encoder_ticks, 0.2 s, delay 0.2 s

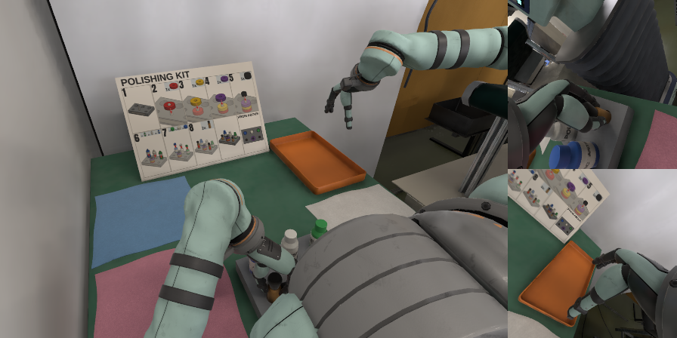R joints 96 45 -77 96 -146 90 -130, 576 -61 210, 0 0 -100, 100 0 0, 81, tips 13 -10 103, 18 89 104, 3 90 105. L joints 6 40 -3 132 136 -136 -14, 263 222 62, 0 0 -100, 40 92 0, 17, tips 13 -22 104, 17 -51 105, 4 -52 105. Torso joints 241. Base. Camera -11 349 532, 78 -25 -58, -30 -95 0
3138,2560,1169,3138,382,3069,569,81,13,-10,103,18,89,104,3,90,105,2120,2499,2015,3549,3593,495,1890,17,13,-22,104,17,-51,105,4,-52,105,241,0,0,2048

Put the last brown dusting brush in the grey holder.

3138,2560,1169,3138,381,3069,569,81,13,-10,103,18,89,104,3,90,105,2120,2499,2015,3550,3593,495,1890,20,13,-20,105,18,-52,106,3,-54,105,241,0,0,2048
